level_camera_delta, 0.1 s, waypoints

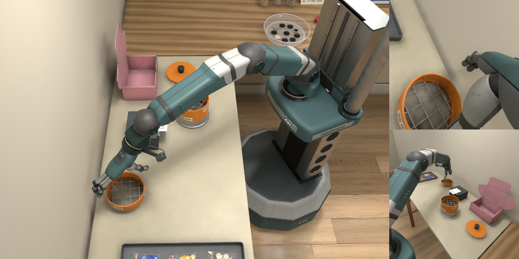R -208 1021 554, 0 100 0, -83 0 -56, 96, tips 15 -34 109, 21 127 109, 4 127 111. Base. Camera 1904, 1 80 60, 100 -1 0

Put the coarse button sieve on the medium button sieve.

R500512500500501500500t500500500i501501499m500500500 B500500500
